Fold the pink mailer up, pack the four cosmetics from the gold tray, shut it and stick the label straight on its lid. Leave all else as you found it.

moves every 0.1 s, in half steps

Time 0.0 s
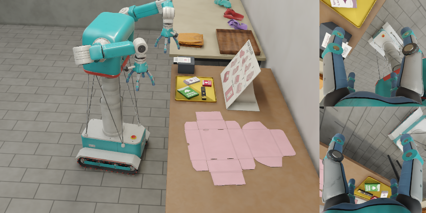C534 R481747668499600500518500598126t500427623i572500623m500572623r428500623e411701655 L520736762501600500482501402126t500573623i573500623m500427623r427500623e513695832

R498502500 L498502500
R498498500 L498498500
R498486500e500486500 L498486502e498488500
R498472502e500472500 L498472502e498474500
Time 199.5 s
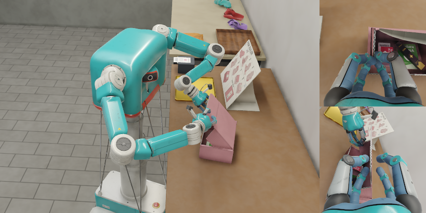C534 R562737578542520589590503457026t500480623i519500623m500520623r480500623e473724504 L577761626576562479528441425004t500511622i500500614m500494624r490500622e581714691

Rt500505500i495500500m500494500 Li503498502r507495496
Rt500505500i495500500m500494500r505500500 Li503498503r507495496
Rt500500499i495500500m500494500r505500500 Li505500505r507495496
Rt500499500i495500500m500494500r505500500 Lt500496498r507495496
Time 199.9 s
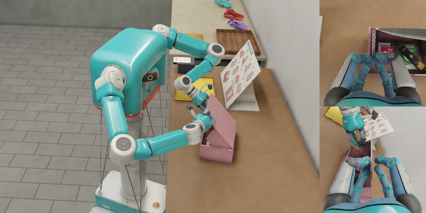C534 R562737578542520589590503457013t500486624i513500623m500513624r486500624e473724504 L577761626576562479528441425003t500511622i500500613m500494624r490500622e581714691

Ri494500500m500494500 Lr507495496
Ri494500499m500494499r500500499 Li505500504r507495496
Ri494500500m500494499r500500499 Lr507495496
Rt500501499i495500499r503500499 Lr507495496
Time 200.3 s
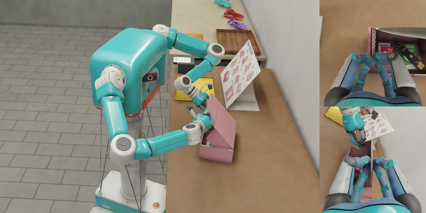C534 R562737578542520589590503457010t500484624i508500624m500508624r486500624e473724504 L577761626576562479528441425003t500510622i500500614m500494624r490500622e581714691

Rt500514493i480500487m500480487r522500488 Lr507495496
Rt500525483i467500469m500466469r536500472 Lr507495497
Rt500529476i461500455m500461454r541500458 Lr507495496
Rt500525479i462500457m500461456r539500459 Li504500504r507495497
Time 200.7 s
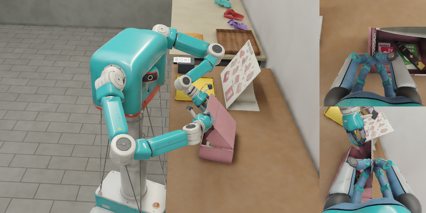C534 R562737578542520589590503457001t500491620i506500623m500505623r490500622e473724504 L577761626576562479528440425003t500510622i500500613m500494624r490500622e581714691

R498500500500500500500t500524481i463500458m500462457r539500460 Lr507495496
Lr506495496
Rt500523482 Lr507495496
Li504499503r506495496
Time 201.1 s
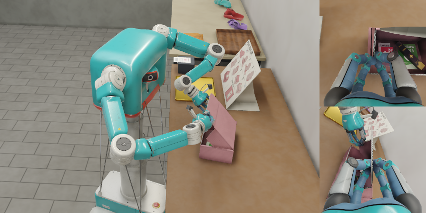C534 R562737578542520588590503457000t500492620i506500623m500505623r491500622e473724504 L577761626576562479528441425003t500510622i500500614m500494624r490500621e581714691

Li504499503r506495497
Li504499503r506495497
Li504499503r506495497
Li504499503r507495497
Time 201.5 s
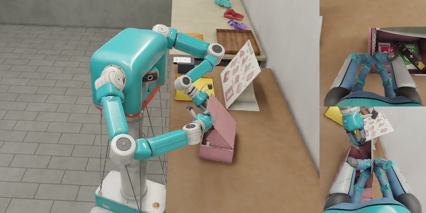C534 R562737578542520588590503457000t500492620i506500623m500505623r491500622e473724504 L577761626576562479528441425003t500510622i500500613m500494624r490500621e581714691

R498498500 Li504499503r507495497
Li503499503r506495497
Li503499503r506495496
Li503499503r506495496
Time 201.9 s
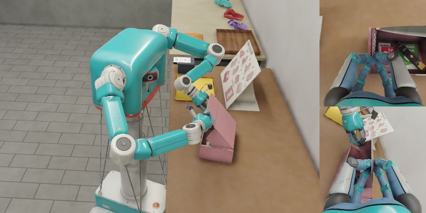C534 R562737578542520588590503457000t500492620i506500623m500505623r491500622e473724504 L577761626576562479528441425003t500510622i500500613m500494624r490500622e581714691

Rt500522483i462501457m500462456r539501460 Li503499503m500518488r506497497
Lt500498499i501499501m500509495r503498499
Lt500501500i501500500m500499500r500500501e502490496
Lt500502500i502500500m500498500r498500500
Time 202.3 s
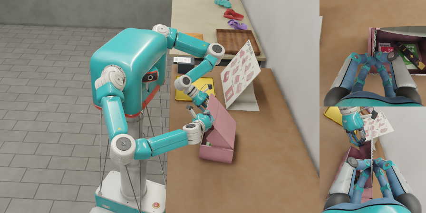C534 R562737578542520588590503457000t500492620i506500623m500505623r491500622e473724504 L577761626576562479528440425004t500511622i500500613m500493624r490500622e582713691

Lt500503500i503500501m500497500r497500500
R498500500 Lt500504500i505500501m500496500r496500500
Lt500510500i515500505m500486499r490500500
Lt500518500i533500509m500474498r482500501
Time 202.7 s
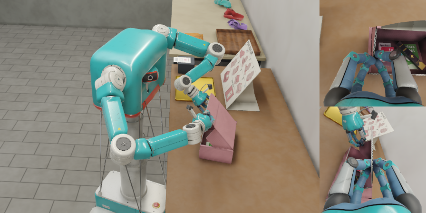C534 R562737578542520588590503457000t500492620i506500623m500505623r491500622e473724504 L577761626576562479528441425014t500516622i503500613m500488624r486500622e582712691

Lt500518500i544500509m500469496r481500501
Rt500522483i462501456m500462455r539501460 Lt500513501i542500506m500481499
Li514500503m500493501
Li496500501m500501502
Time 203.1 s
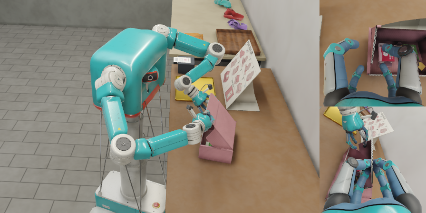C534 R562736578542520588590503457000t500491620i505500623m500505623r491500622e473724504 L577761626576562479528441425057t500533623i545500622m500463622r468500623e582712691

Rt500522484i462501456r539501460 Lm500503501r498500500
Ri462501456r539501460 Li492500500
Ri462501456r539501460
Ri462501456r539501460 Le502490496
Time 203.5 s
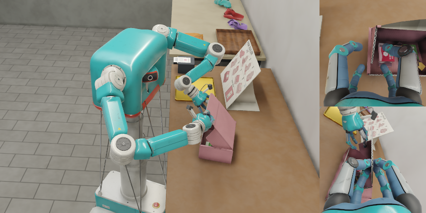C534 R562736578542520589590503457000t500491620i505500623m500505623r491500622e473724504 L577761626576562479528441425055t500534623i535500623m500465623r466500623e582712691

Ri462501456r539501460
Ri462501456r539502460 L490494501e503476486
Ri462501456r539502460 L476484507e503464478
R498500500t500521484i462501456r539502460 L471474518e503458482
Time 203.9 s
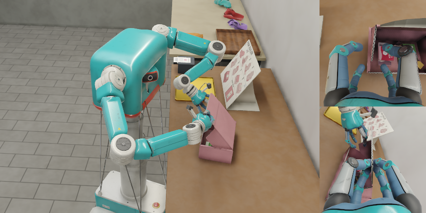C534 R562737578542520589590503457000t500491620i505500623m500505623r491500622e473724504 L575759626576562479528440425055t500534623i534500623m500466623r466500623e582707688

Ri462501456r539502460 L476472531502500500500e506452494
Ri462502456r539502460 L493472548e509434513
Ri462502455m500461454r539502460 L512474565498498502500e512414539
Ri462502455r539502460e500500500 L533484558491488514500e509414561
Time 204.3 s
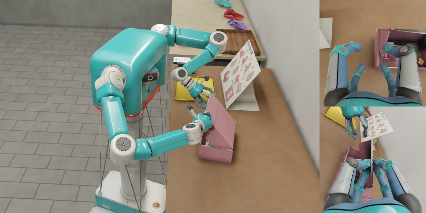C534 R562736578542520589590503457000t500491620i505500623m500505623r491500622e473724504 L574753636576562479528440425055t500534623i534500623m500466623r466500623e584693691

Ri462502455r539502460 L550498533484474531500e506444580
Ri462502455r539502460 L560510509478466543500e503480590
Ri462502455r539502460 L564516494475464545500e500498576
R498500502i462502455r539502460 L567518488473464545500
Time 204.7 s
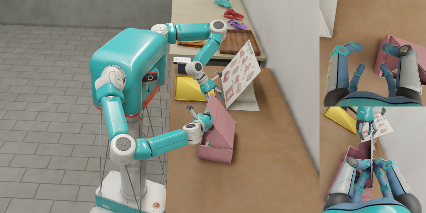C534 R562736578542520589590503457000t500491620i505500623m500505623r491500622e473724504 L586754640560578484560443444055t500534623i534500623m500466623r466500623e585686708

Ri462502455r539502460 L567518486473464547500
Rt500521485i462502455r539502460 L567518488473462547500
Ri462502455r539502460 L567518488473462547500
R498500500i462502455r539502460 L565518488471462546500
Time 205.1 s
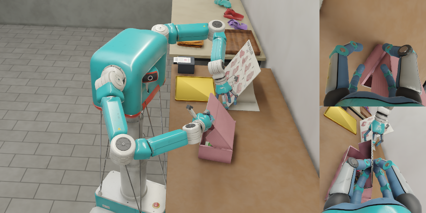C534 R562736578542520589590503457000t500491620i505500623m500505623r491500622e473724504 L600759637534592481589462476055t500534623i534500623m500466623r466500623e584691717

Ri462502455r539502460 L565518490471462546500
R492508502498500496500i462502455r539502460 L565520486473464547500
R484522505497500488500i462502455m500461453r539502460 L563522477473464547500
R473536509495500480500i462502455r539502460 L546520457476466541500
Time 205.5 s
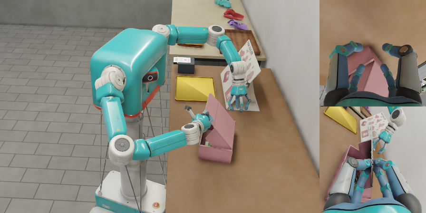C534 R561738578543519588590499457000t500491621i505500622m500505623r491500622e471726504 L614763633508594467599495509055t500534623i534500623m500466623r466500623e584699716

R467546508491500473500i462502455r539502460 L524516429480472533500
R465554508492500467500i462502455r538502460 L507514404484476527500
R463560508490500465500t500520485i462502455r538502460e453554523 L498516390484478527500
R465564508490500465500i462502455r538502460e454554528 L497514382485478525500
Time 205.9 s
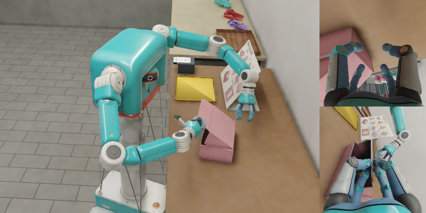C534 R553748580547514587587475457001t500491621i505500622m500505623r491500622e461736507 L617766613493589455594521527055t500534623i534500623m500466623r466500623e584707698

R471566508490500463500i462502455r538502460 L497514382485478525500
R478562507490500467500i462502455r538502460 L492514397487480523500
R484554505491500473500i462502455r538502460 L486516421489484517500
R488542503493500480500t500520486i462502455r538502460 L478516455493490510500
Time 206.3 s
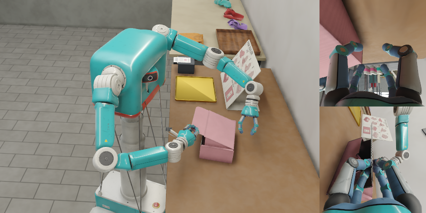C534 R548759581549508587578452460001t500491621i505500622m500505623r491500622e453748515 L615769590486582444584539536055t500534623i534500623m500466623r466500623e577713675

R492530502495500486500i462502455r538502460 L469518486498494504500
R496520502496500492500i462502454m500461452r538502460 L474514503
Ri462502454r538502460 L488506505
Ri462502454r538503460
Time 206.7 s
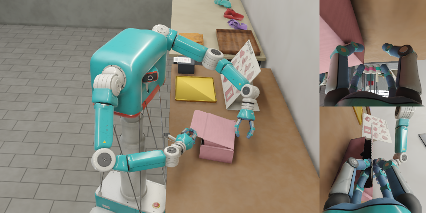C534 R547763582550506587574446461001t500491621i505500622m500505623r491500622e451752519 L611771589486581443583541538055t500534623i532500623m500466623r466500623e578714677

Ri462502454r538503460
Ri462502454r538503460
R504484500500500506500i462502454r538503460 Li503500501
R512458499503500512500i462502454r538503460 L496502500500500502500
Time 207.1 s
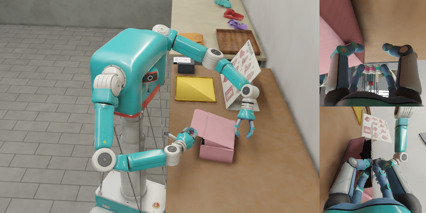C534 R548761581549507587576448461001t500491621i505500622m500505623r491500622e451751518 L611771589486581443583541538055t500534623i532500623m500466623r466500623e578714677

R518446497503500510500i462502454r538503461
R520450495t500519486i462502454r538503461e526466473
R522458495498500498500i462502454r538503461 Li504500500
R522464495497500490500t500519487i462502454r538503461
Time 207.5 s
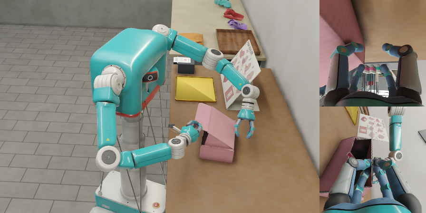C534 R552751580549507587577450461000t500492620i506500622m500505623r491500622e457745513 L611771589485581443583542538055t500534623i533500623m500466623r466500623e577714677

R522472495495502484500i462502454r538503461
R522478495493502478500i462502453r538503460
R520486495491500473500i462502453m500461451r538503460 Li504500501
R520492495492500469500i462502453r538503460 Li505500501
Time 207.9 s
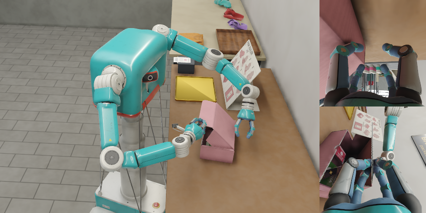C534 R557746579550503587568437463000t500492621i506500622m500505623r491500622e460746514 L611771589485581443583542538055t500534623i533500623m500466623r466500623e577714677

R520498497490500463500i462502453r538503460
R520502497488502459500i462502453r538503460
R518508497488502457500i462502453r538503460
R518514497487500453500i462502454r538503461
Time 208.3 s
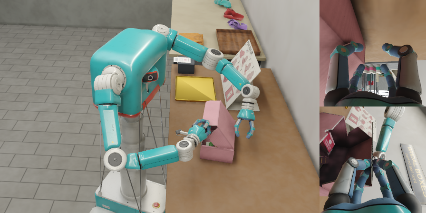C534 R561747578549494587547418468000t500491621i506500622m500505623r491500622e463753521 L611771589485581443583542538055t500534623i534500623m500466623r466500623e577714677

R518518495485502449500t500518488i462502454r538503461e520532541
R520520495485502445500i462502454r538503461e524528541
R520522495483502441500i462502454r538503461e532526544
R520524495483502437500i462502454r538503461e538522544
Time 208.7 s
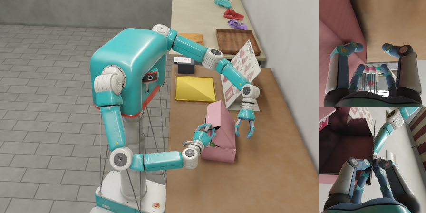C534 R565751577545484588509403477000t500491621i506500622m500505622r490500623e468760530 L611771589485581443583541538055t500534623i534500623m500466623r466500623e577714677

R516520499487502451500t500524479i462500458m500462458r539500459
R508508500493502476500 Li504500500
hold
hold
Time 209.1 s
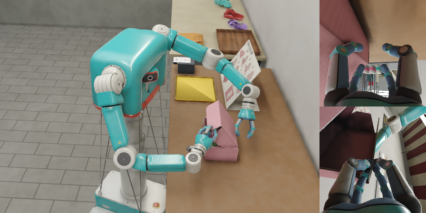C534 R567752576543480588495402480000t500492620i507500623m500504622r490500624e472761534 L611771589485581444583541538055t500534623i534500623m500466623r466500623e578714677

R498488504503500518500t500523481i463500460m500464460r539500460
R494476506510500543500t500509492i477500479m500478479r525500478
R490472505513502553500t500482502i507500497m500508497r494500496 Li504500500
R488474503515502555500t500467503i537500501m500536501r467500500
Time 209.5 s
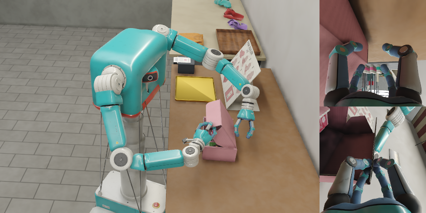C534 R566748577548488587527408473008t500486620i508500620m500507620r489500621e469758529 L610771589485581443583542538055t500534623i536500623m500466623r466500623e577714677

R486472499515502559500t500465504i542500501m500543501r461500500e481456443
R484474495515500559500t500474501i544500500m500540501r463500501e483446437
R481478489513500551500t500489500i525500498m500520500r480500500 Li501500500
R481482483510500541500i506500500m500506500r487500499
